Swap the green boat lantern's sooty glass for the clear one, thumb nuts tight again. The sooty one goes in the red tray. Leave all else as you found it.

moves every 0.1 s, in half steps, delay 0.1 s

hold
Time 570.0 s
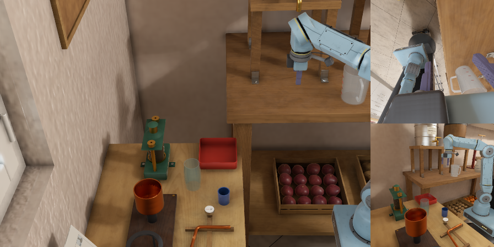C539 R576738598499600501507499600072e632708543

B503500500
B508500500
B508500500
hold
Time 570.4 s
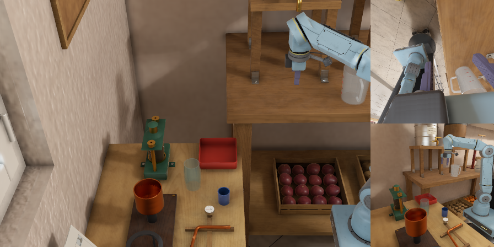C539 R574738598499600501507499600072e630708543

hold
hold
hold
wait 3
Re502492499
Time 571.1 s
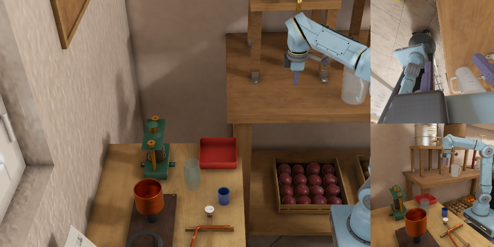C539 R574738598499600501507499600072e630708543

R500502500
Re503484497
Re503480497
Re503478497
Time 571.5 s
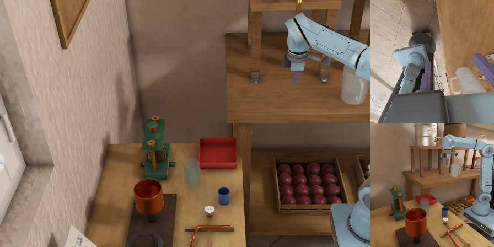C539 R574739598499600501507499600072e630706543

Re504478498
Re503474497
Re503472497
Re503470497
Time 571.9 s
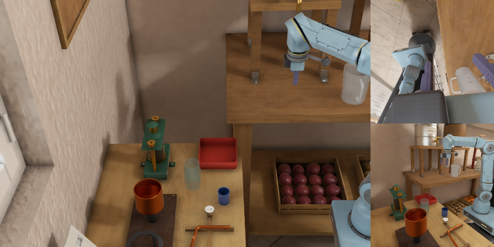C539 R574739598499600501507499600072e631701542

Re503468497
Re503466497
Re502464499
Re502462499
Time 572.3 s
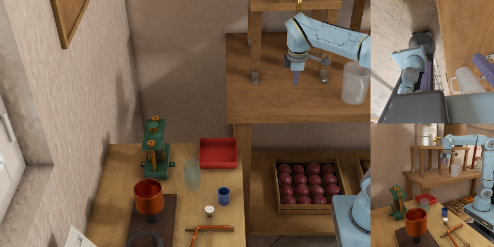C539 R573739598499600501506499600072e631694541

Re502460499
Re500460500
Re500460500
Re498460501
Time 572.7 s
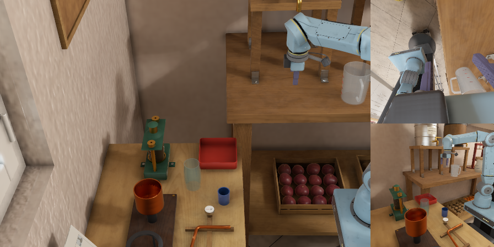C539 R573739598499600500506500600072e631685541

R502500499e498460501
Re498460501
Re497460503
Re495460504
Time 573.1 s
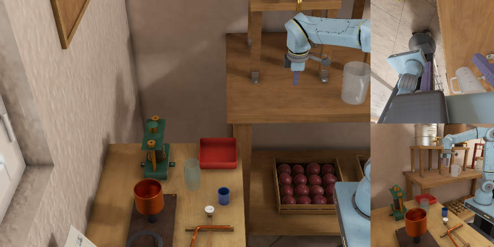C539 R574739599499600501506499600072e631677542

Re494460505
Re494460505
Re492460506
Re493460508
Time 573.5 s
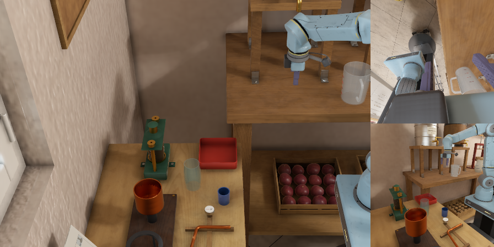C539 R573739599499600501506499600072e629668543

R500500500e493460508
Re491462509
R499500498e491462509
Re489462509
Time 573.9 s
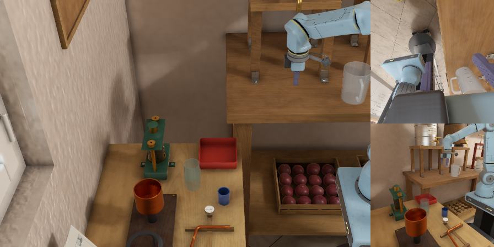C539 R573739599499600501507499600072e627659545

R502500499e489462509
Re487462510
Re485462511
Re486462513
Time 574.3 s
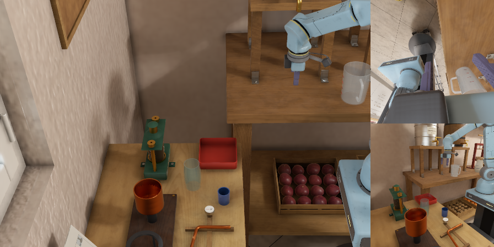C539 R574739598499600501507499600072e625651547

R500498500e486462513
Re484464514
Re482464515
Re486470513
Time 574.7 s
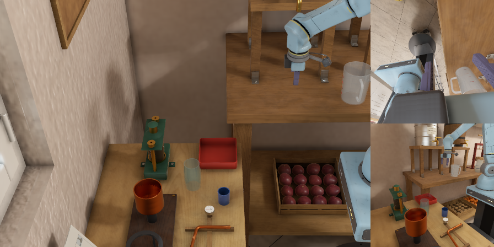C539 R573739598499600501506499600072e621643550

Re488476512
R502498499e489480509
Re490480507
Re491484509
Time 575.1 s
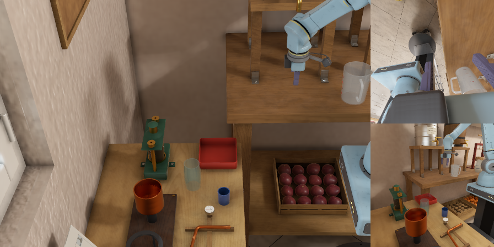C539 R573739599499600501507499600072e618637553

Re493488508
hold
Re495492504
hold
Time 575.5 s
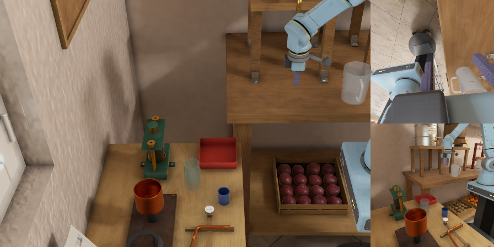C539 R574739598499600501507499600072e617635554

hold
hold
hold
R497498499500502500500
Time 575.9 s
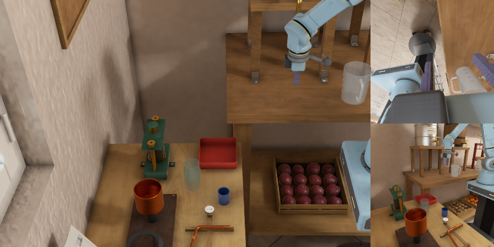C539 R574739598499600501507499600072e616634555

R488500497500508500500
R475502494499518498500
R452506487499536498500
R429510480501552497500
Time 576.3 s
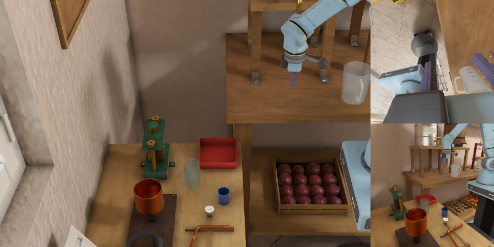C539 R570739597500600500517500599072e614634555

R409512474500566496500
R398514470498574495500
R389516465497582497500
R383516465497586497500
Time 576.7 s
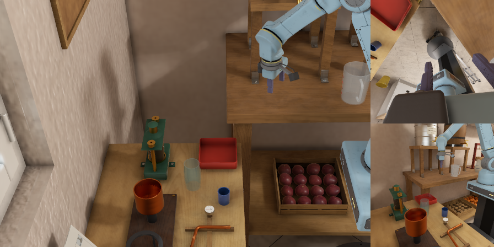C539 R549742591503600498563500577072e601639556

R380516464497588497500
R378518463497590497500
R378518463496590500500
R376516464496590500468
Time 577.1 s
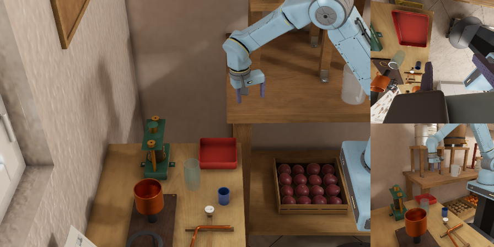C539 R523745584502600494598500521072e582648553

R379516465496590502500
R379516465496590502500
R377516466497590503500
R376518469498588505500
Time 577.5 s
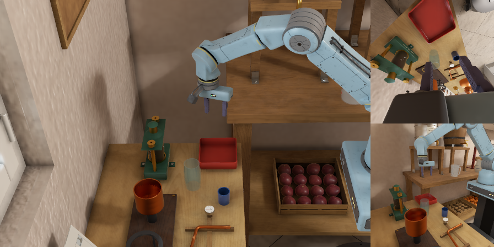C539 R496748576496599491589499455042e564662546

R380516469496586506500
R382516473498586505500
R395514478500576504500
R413512478501562506500
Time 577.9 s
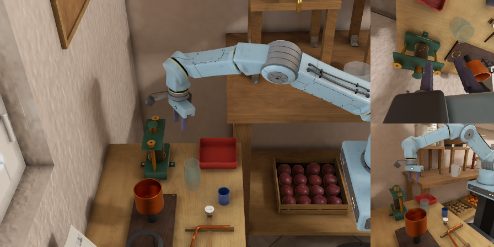C539 R469752569488599494544500410040e549681539

R427508485501554506500
R440508490500544504500
R454508495500536504500
R463504497500530504500
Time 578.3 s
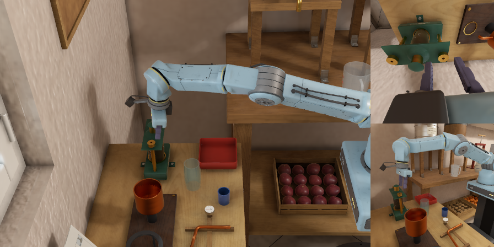C539 R455754564484599499509500400040e541700540

R476504496501522502500
R489506496501516502500
hold
hold
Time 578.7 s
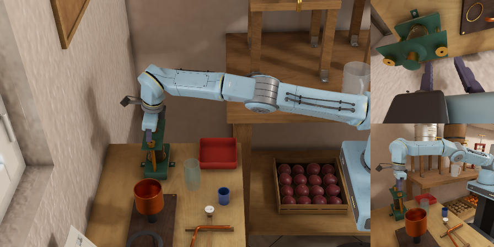C539 R451755563483598502493501400040e539710544

R499500503500500500500
hold
hold
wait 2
R502510499499512498500
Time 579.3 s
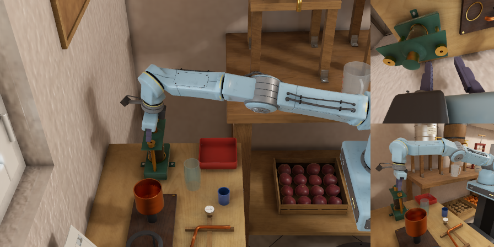C539 R451755563483598502493501400040e539710543

R506520499498522496500
R507530497496530495500
R509534496496532495500
R505532498498520496500
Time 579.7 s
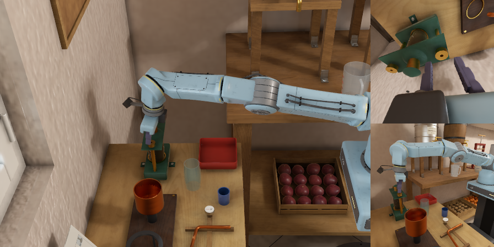C539 R452759563485599502478499402040e538711542

R503526497499506498477
R500514496
R497504493
R498500496
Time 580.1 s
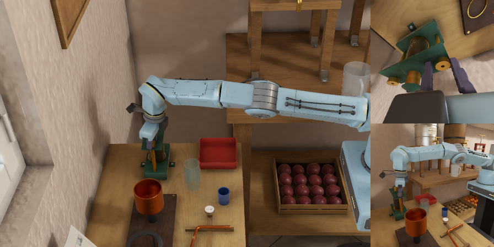C539 R452764562487599502470498405030e538713540

hold
hold
R497500503503480501500
R495498504503456503500
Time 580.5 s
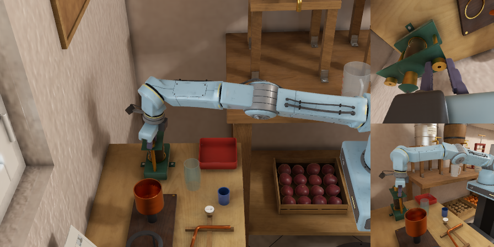C539 R452764561487599502470498405025e538713540

R491498504505428506500
R490498502509408509500
R488498499511398510500
R488498497513396509500
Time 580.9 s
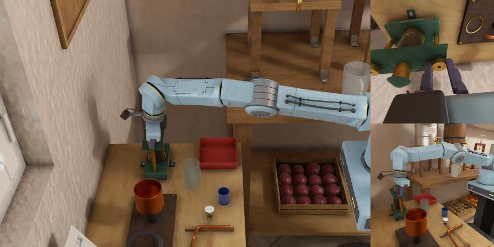C539 R450764561483598498519502402025e538711542

R489496496519396509500
R492496493527396510500
R493498490532394507500
R495498489540394501500
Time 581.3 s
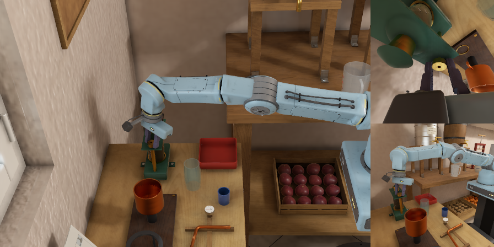C539 R448764560479598496582515445026e538711544

R499500489543394498500
R501502488538396496500
R504504489529398491500
R507504490521400488500
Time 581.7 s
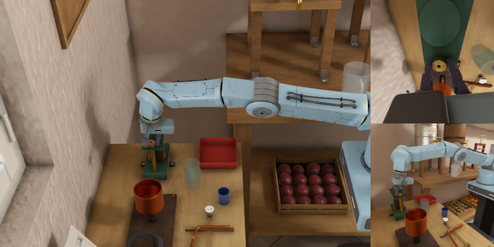C539 R447763557479598508595518524026e538710540

R509504491516400486500
R510504493510402489500
R511504495507406490500
R512504497507408490500
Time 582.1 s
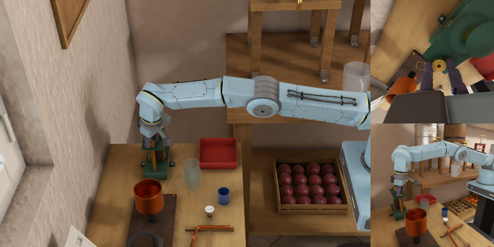C539 R449764555482598506554505584025e538709540

R513504499507406490500
R513502500507406492500
R512502503507406492500
R512502503508404494500
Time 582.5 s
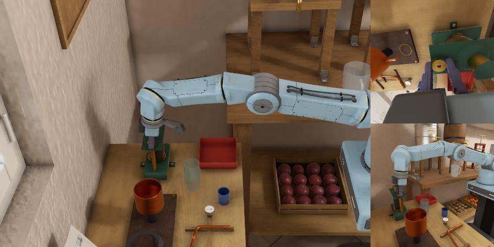C539 R451764555486599499486499599025e539709543

R511502506509402496500
R510502508510402498500
R509502509513404499500
R507502510514402498500
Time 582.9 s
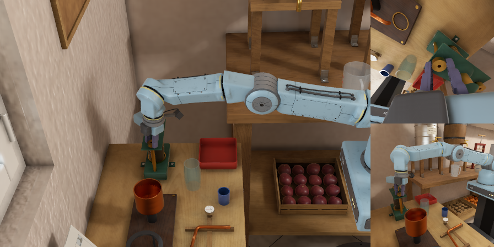C539 R453764556491600497424495564025e539711546

R505502511515402500500
R503502512513400500500
R501502513513400499500
R499500512511406499500
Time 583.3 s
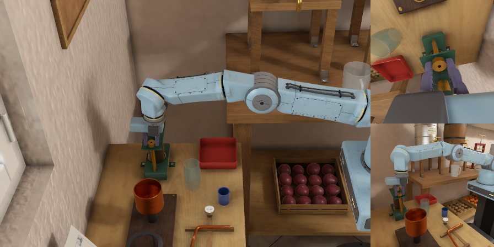C539 R454764558492600502400492495025e539711547

R498500510509416500500
R497500508507436501500
R498500505504460500515
R502502504503482501500
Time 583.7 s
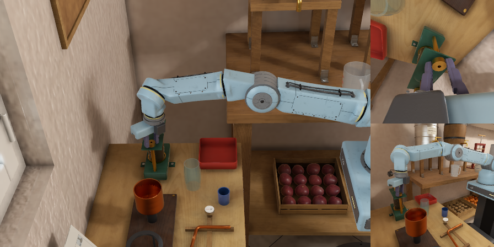C539 R453764560491599504422495438025e539711548

R503502503500498500500
R507498501497520499500
R509500500496542500500
R510500493494568501500
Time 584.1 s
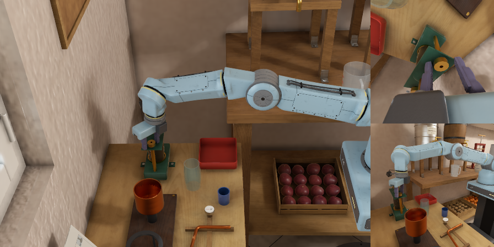C539 R454764561491600504423496437040e539709548

R509500487491588500500
R503502483489598501500
R501500482487598501500
R497500484487598501500
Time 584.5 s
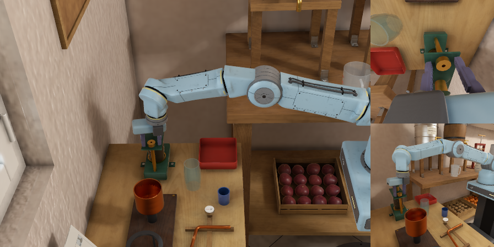C539 R456764558492600502401493493040e540706547

R493500485489598501500
R492500486489600501500e498504481
R490498487490598502500e498502481
R487498491491600504500
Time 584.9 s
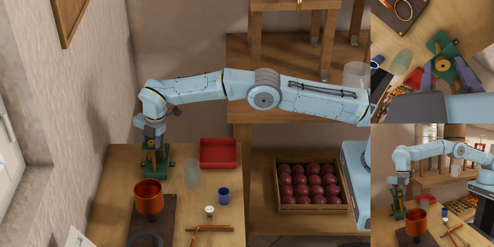C539 R455764555491600498422494563040e539706544

R486502493493600503500
R484500494494600505500
R484500499494598507500
R483498501494596507500
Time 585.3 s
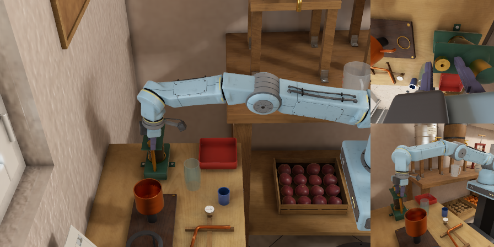C539 R452764553487599500486498599040e539708541

R485498505495594509500
R486500508493594510500
R487496510492596510500
R488498512490596511500
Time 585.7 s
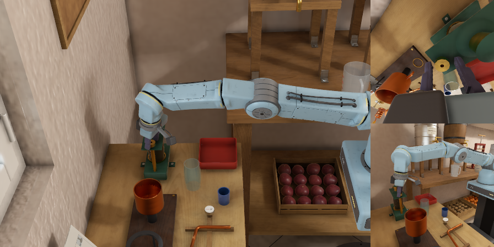C539 R448764554482598506555505583040e538711539

R491498513485598511500
R496496515476602511500
R498498519467602510500
R499498518462600509500
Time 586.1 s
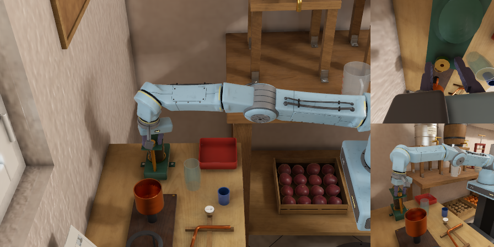C539 R446763557480598508596518523040e537716541

R504500518460602503500
R507504515464604499500
R509504516472604495500
R511502510481602491500
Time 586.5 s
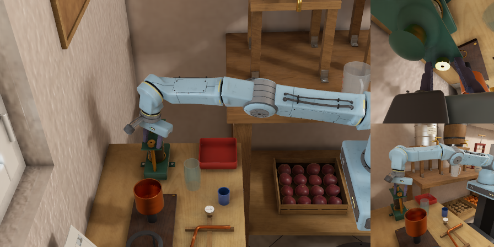C539 R447763561478598497582516445040e538715546

R513502509487598491500
R512504503492578493500
R510500498494552496500
R504500498497526497500
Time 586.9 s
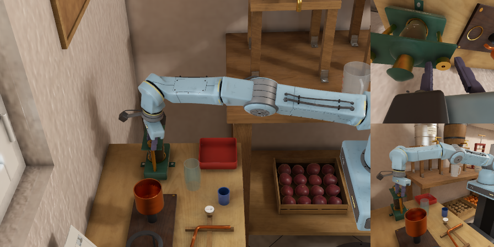C539 R450764562482598499527504404040e538713544

hold
R501502502
hold
hold
